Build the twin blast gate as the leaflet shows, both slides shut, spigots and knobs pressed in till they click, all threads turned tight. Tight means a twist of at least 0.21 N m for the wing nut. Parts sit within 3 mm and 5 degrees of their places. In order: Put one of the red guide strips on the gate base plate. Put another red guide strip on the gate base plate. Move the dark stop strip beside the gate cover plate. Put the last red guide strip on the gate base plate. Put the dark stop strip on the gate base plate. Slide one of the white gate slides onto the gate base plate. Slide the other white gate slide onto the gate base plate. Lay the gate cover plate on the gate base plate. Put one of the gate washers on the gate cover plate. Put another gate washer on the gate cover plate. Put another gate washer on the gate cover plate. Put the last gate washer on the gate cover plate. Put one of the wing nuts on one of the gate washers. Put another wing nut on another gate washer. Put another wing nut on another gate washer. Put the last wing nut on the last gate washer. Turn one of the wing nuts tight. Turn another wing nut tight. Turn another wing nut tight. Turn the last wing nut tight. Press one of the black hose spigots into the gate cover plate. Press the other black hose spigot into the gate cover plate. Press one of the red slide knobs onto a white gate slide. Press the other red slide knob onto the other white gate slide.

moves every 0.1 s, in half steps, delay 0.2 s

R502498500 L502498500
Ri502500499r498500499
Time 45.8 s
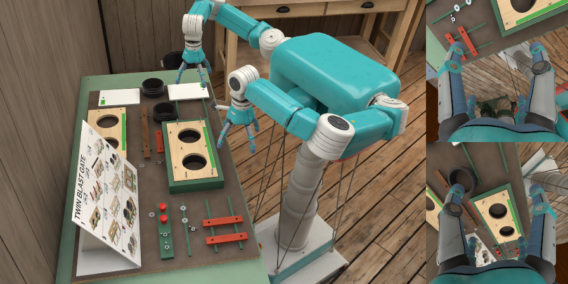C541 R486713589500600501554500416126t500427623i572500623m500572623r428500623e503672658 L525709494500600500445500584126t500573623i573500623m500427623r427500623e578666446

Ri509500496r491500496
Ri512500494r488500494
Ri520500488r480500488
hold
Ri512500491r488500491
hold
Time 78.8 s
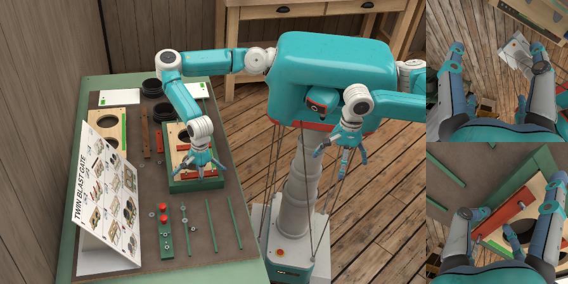C541 R493763506499600499484500599034t500476623i595500610m500524623r408500612e464692570 L600709471501600500402500519126t500573623i573500623m500427623r427500623e671666477

R500494502500502500500
R498480506500504500500
R492466514500508500500r498500498
R473464536500520500500i502500498
R457474559500532500500
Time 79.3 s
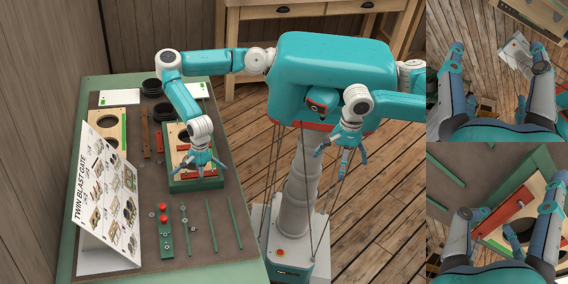C541 R493762507499600500485500599034t500476623i595500610m500524623r404500609e464691570 L600709471501600500402500519126t500573623i573500623m500427623r427500623e671666477

R447484577500540500500
R441488585500546500500r498500498
R437490587500550500500
R439492585500548500500
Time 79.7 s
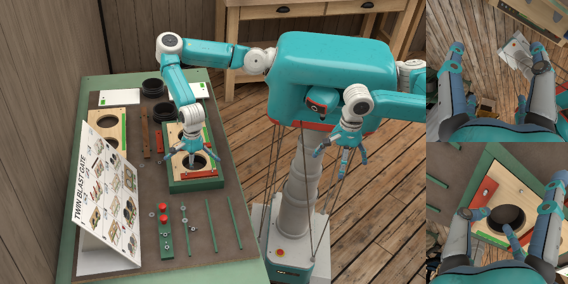C541 R485757518499600500506500600034t500476623i595500610m500524623r405500610e465678582 L600709471501600500402501519126t500573623i573500623m500427623r427500623e671666477

R437494587500548500500
R439498587500548498500
R439498587500548498500
R439500587500548500500e528464524
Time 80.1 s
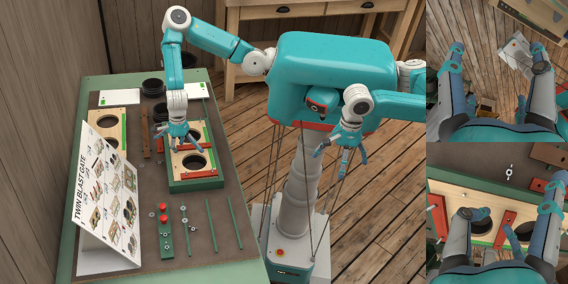C541 R471755536499600500541501591034t500476623i595500610m500524623r405500610e472659594 L600709471501600500402501519126t500573623i573500623m500427623r427500623e671666477

R437502587502550500500
R439504585502548500500
R439506587500548500500
R441506585500548500500
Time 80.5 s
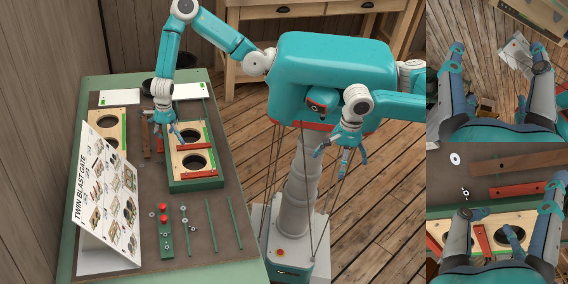C541 R458756554500600499571500570034t500476623i595500610m500524623r405500610e478650599 L600709471501600500402500519126t500573623i573500623m500427623r427500623e671666477

R443510581500546500500
R447514573500542500500
R453518563502536500500
R461520553502530500500
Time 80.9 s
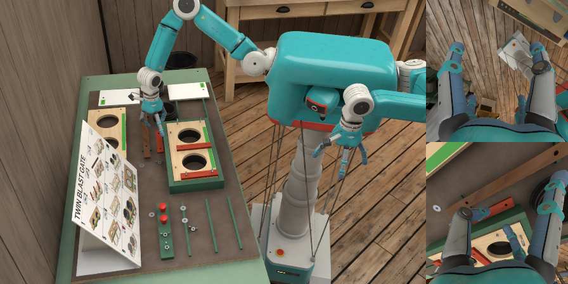C541 R444758572500600499591500540034t500476623i595500610m500524623r405500610e480649602 L600709471500600500402500519126t500573623i573500623m500427623r427500623e671666477

R471524540500522500500
R482528526500514502500
R492524514
R498516506500502500500
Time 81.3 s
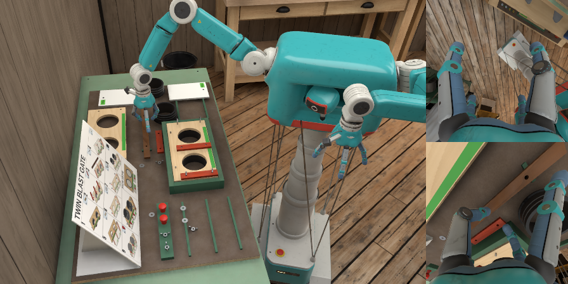C541 R436762583500600499598500518034t500476623i595500610m500524623r405500610e477653602 L600709471500600500402500519126t500573623i573500623m500427623r427500623e671666477

R500506502
R500502500
hold
hold
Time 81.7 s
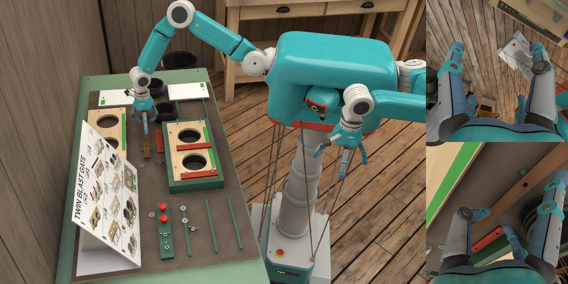C541 R434767585500600500599500515034t500476623i595500610m500524623r405500610e475656601 L600709471501600500402500519126t500573623i573500623m500427623r427500623e671666477

R498502496
R496510494
R496516494
R498518498500502502500
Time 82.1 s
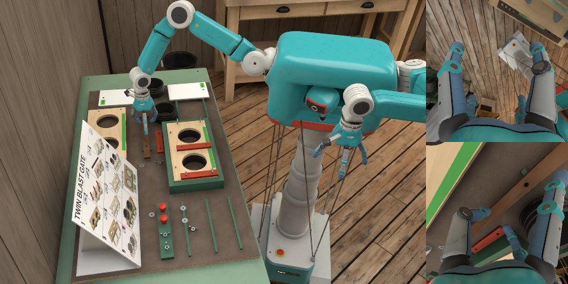C541 R434767584500600499599500515034t500476623i595500610m500524623r405500610e475657601 L600709471501600500402500519126t500573623i573500623m500427623r427500623e671666477

R500518500
R500516502500500500500
R500512502
R500508500
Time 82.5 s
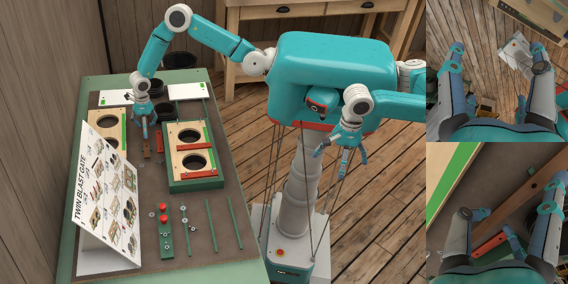C541 R434771583499600499599501515034t500476623i595500610m500524623r405500610e473659599 L600709471501600500402500519126t500573623i573500623m500427623r427500623e671666477

hold
hold
R500498502
hold
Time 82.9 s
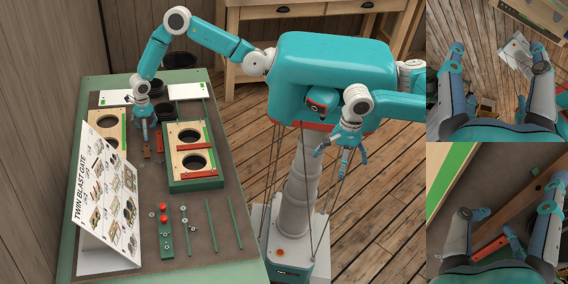C541 R433773583499600500599501515034t500476623i595500610m500524623r405500610e472661599 L600709471501600500402500519126t500573623i573500623m500427623r427500623e671666477

Rt500504500m500496500r498500498
Rt500505500
Rm500496500
Rt500505500m500495500
Rt500505500r498500498
Rt500505500m500495500
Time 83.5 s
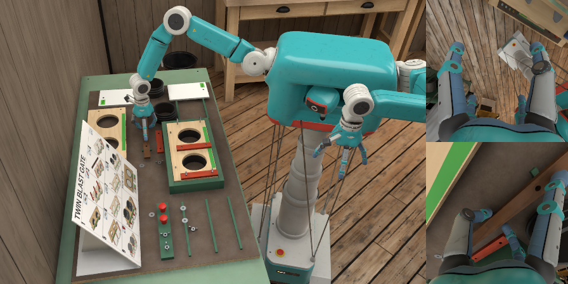C541 R433773583499600500599501515027t500480623i595500610m500520623r406500610e472661599 L600709471501600500402500519126t500573623i573500623m500427623r427500623e671666477

Rt500501500m500499500
Rt500508495i500500499m500487493r499500499
R502500500t500516490i498500502m500476485r501500501
Rt500522486i495500504m500470479r504500503
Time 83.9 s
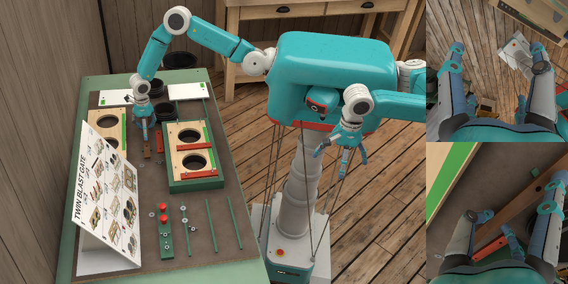C541 R433773583499600500599501515022t500483624i595500610m500518624r406500611e472661599 L600709471501600500402500519126t500573623i573500623m500427623r427500623e671666477

Rt500520487i495500504r506500504
Ri494500504m500471481r506500505
Ri495500504
Ri495500504r505500504
R500498502
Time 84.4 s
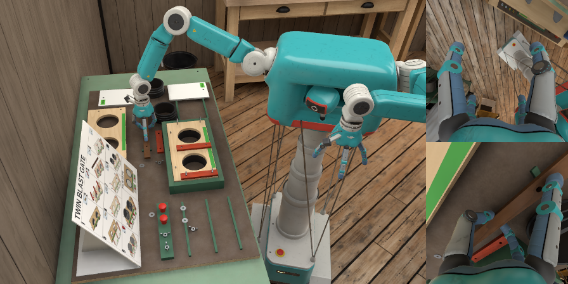C541 R434774583499600499599501515018t500485622i591500613m500516622r409500613e472661599 L600709471501600500402500519126t500573623i573500623m500427623r427500623e671666477

Ri495500504r506500504
hold
hold
R500484502
R496470502
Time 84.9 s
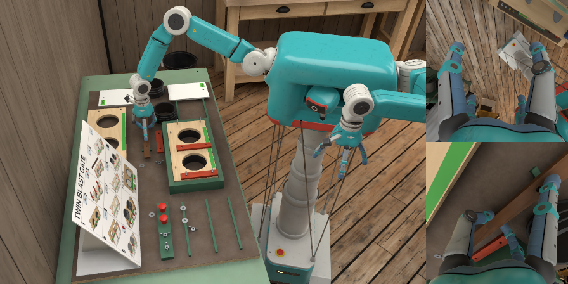C541 R433774583499600500599501515018t500485622i589500614m500516622r410500614e472661599 L600709471501600500402500519126t500573623i573500623m500427623r427500623e671666477

R480460500
R462460495
R440470491
R426482489
